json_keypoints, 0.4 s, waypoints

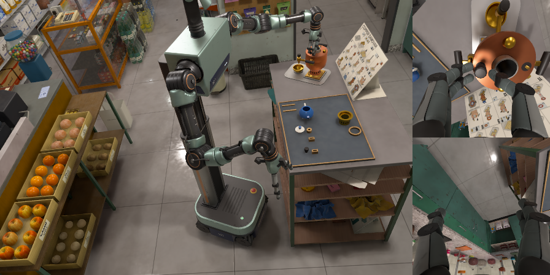R 520 -349 1143, 29 0 -96, 0 100 0, 126, tips 0 -75 146, 12 74 147, -12 74 147. L 415 690 1085, 0 0 -100, 23 97 0, 26, tips 0 22 145, 12 -22 147, -12 -21 146. Base. Camera 768 -1123 2268, -42 57 -70, 89 42 -19
{"right": {"points": [484.6, -348.8, 1258.0, 519.7, -421.8, 1143.3, 519.8, -275.7, 1143.4], "thumb": [0.0, -74.9, 145.6], "index": [11.5, 73.7, 146.7], "middle": [-11.5, 73.7, 146.7]}, "left": {"points": [415.2, 690.0, 1205.4, 419.9, 712.1, 1085.4, 409.5, 667.5, 1085.5], "thumb": [0.0, 21.6, 144.9], "index": [11.5, -21.7, 146.5], "middle": [-11.5, -20.9, 146.2]}, "base": [0.0, 0.0, 0.000]}

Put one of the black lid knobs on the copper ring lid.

{"right": {"points": [484.9, -348.6, 1258.0, 520.0, -421.6, 1143.2, 520.0, -275.5, 1143.2], "index": [11.5, 73.6, 146.8], "middle": [-11.5, 73.6, 146.8]}, "left": {"points": [413.5, 691.3, 1206.2, 399.0, 709.7, 1086.1, 427.2, 671.9, 1086.2], "thumb": [0.0, 22.2, 145.1], "index": [11.5, -21.6, 146.5], "middle": [-11.5, -21.1, 146.2]}, "base": [0.2, 0.0, 0.000]}
